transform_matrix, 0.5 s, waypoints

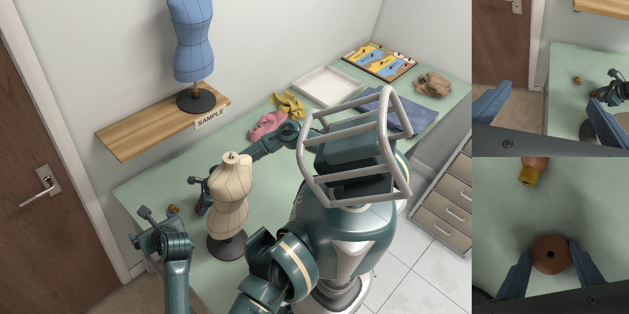R 526 73 17, 20 27 -94, 81 -59 0, 51. L 373 357 364, 75 -11 -65, -14 -99 0, 100. Base. Camera -131 559 1201, 47 -48 -74, -68 -73 4
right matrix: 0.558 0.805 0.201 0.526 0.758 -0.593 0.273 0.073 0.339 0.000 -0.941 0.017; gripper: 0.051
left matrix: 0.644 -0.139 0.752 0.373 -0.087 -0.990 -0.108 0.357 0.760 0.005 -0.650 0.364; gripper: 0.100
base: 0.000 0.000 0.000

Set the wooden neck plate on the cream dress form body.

right matrix: 0.468 0.869 0.164 0.544 0.818 -0.496 0.291 0.023 0.334 -0.002 -0.942 0.205; gripper: 0.046
